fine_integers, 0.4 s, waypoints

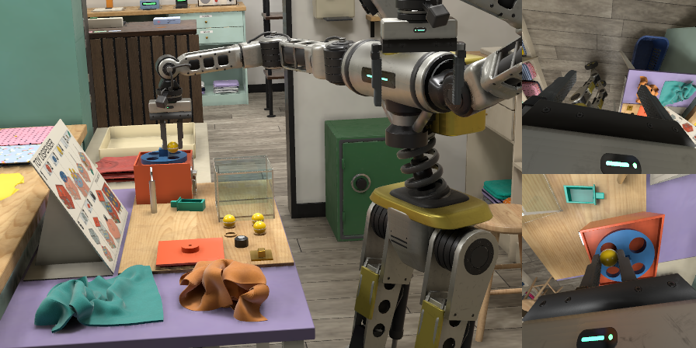R 339 -621 160, 0 0 -100, 92 -40 0, 30. L 340 420 444, 0 0 -100, 84 -54 0, 110. Base. Camera 1163 1461 697, -45 -85 -27, -88 47 -4
33869,-62093,16043,26214,17252,45,2971,33960,42032,44400,27504,15131,-17,11000,0,0,0

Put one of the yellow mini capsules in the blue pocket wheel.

33884,-62040,14575,26199,17278,54,2582,33952,42028,44403,27508,15133,-16,11000,-20,0,-1
